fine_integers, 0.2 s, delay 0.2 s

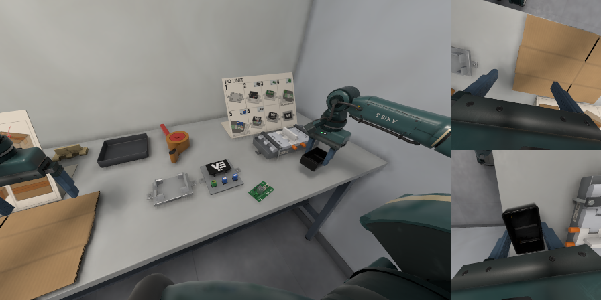R 392 -497 100, 0 0 -100, 98 19 0, 59. L 464 274 158, 0 0 -100, 0 100 0, 110. Base. Camera 109 -32 466, 73 -29 -61, -37 -93 0
39172,-49675,9992,19972,24240,-61,5889,46393,27383,15808,-1,31413,4,11000,0,0,0

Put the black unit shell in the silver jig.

41285,-41337,11977,26144,17475,-101,4900,46421,27393,15785,1,31415,-1,11000,-2,0,0
